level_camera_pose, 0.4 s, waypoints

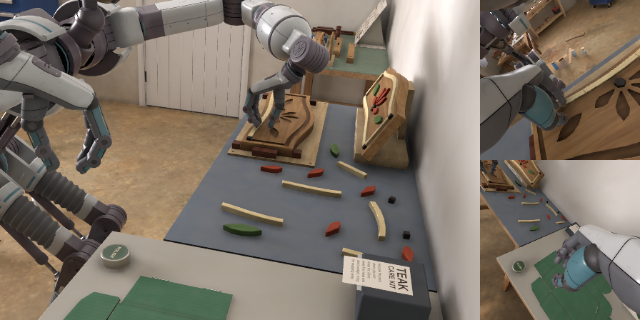R -240 337 667, -1 100 1, 97 0 23, 23, tips 21 36 153, 33 80 155, 9 80 154. L 105 542 1390, -1 100 0, 95 1 -32, 19, tips 21 -38 154, 34 -78 155, 10 -77 155. Camera 609, 3 44 90, 100 -6 0
R440584417499600501597500523023t500500500i500500500m500500500 L526636598499600500595501468019t500500500i500500500m500500500

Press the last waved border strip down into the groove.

Ri500501500m500501500 L526637598499600500595500468019i500501500m500499500
